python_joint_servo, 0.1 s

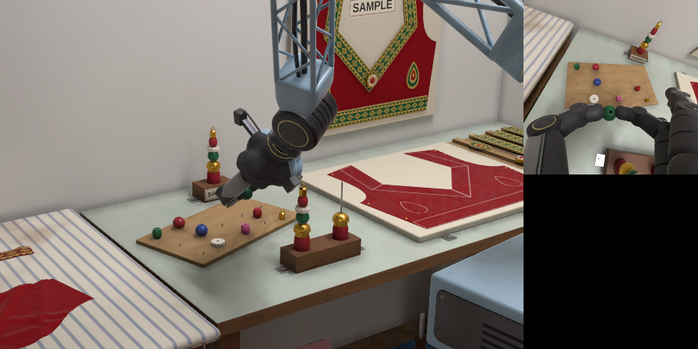R joints -19 50 -29 114 -16 -27 111, 842 -86 128, 71 -15 -69, 0 -98 21, 16, tips 0 -23 157, 30 99 175, 0 16 160, -30 96 176. Torso joints 578. Camera -307 873 696, 71 -62 -34, -66 -76 0
arm.servo_j([-0.331, 0.876, -0.508, 1.989, -0.287, -0.471, 1.944])
arm.gripper.move(0.016)
arm.move_thumb(0.000, -0.023, 0.157)
arm.move_index(0.030, 0.099, 0.175)
arm.move_middle(0.000, 0.016, 0.160)
arm.move_ring(-0.030, 0.096, 0.176)
torso.move(0.578)

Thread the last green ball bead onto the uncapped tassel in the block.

arm.servo_j([-0.264, 0.808, -0.505, 2.045, -0.375, -0.490, 1.943])
arm.gripper.move(0.001)
arm.move_thumb(0.000, -0.016, 0.154)
arm.move_index(0.030, 0.100, 0.175)
arm.move_middle(0.000, 0.006, 0.155)
arm.move_ring(-0.030, 0.095, 0.177)
torso.move(0.577)
